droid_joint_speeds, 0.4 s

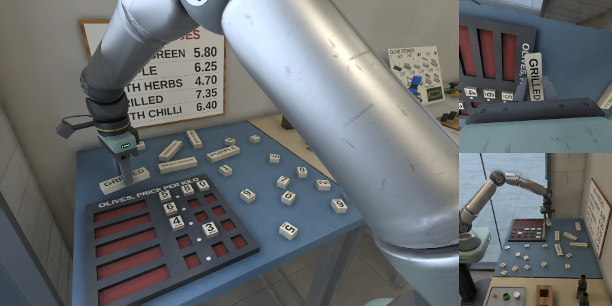R joints -30 42 -9 80 7 58 96, 597 249 60, 1 0 -100, 97 23 1, 29. Torso joints 475. Base. Camera 53 264 413, 76 -42 -50, -47 -88 2

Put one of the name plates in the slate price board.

[-0.38, -0.48, -0.08, 0.88, 0.02, -0.38, 0.51, 0.82, 0.000, 0.000, 0.000, 0.000]
